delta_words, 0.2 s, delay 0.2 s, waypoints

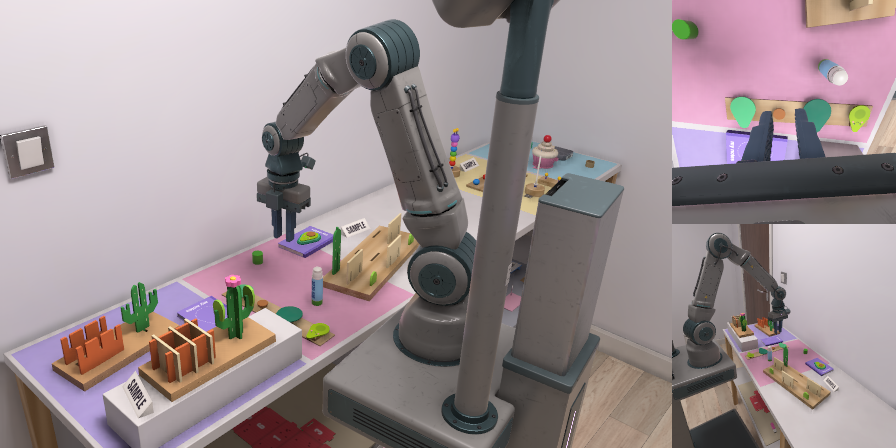R -99 665 1282, 0 100 0, 86 0 -50, 22. Base. Camera 831, 1 45 90, 100 -2 0

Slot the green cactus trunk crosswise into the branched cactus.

R right 78 up 6 away 63 tipaway 0 B500500500
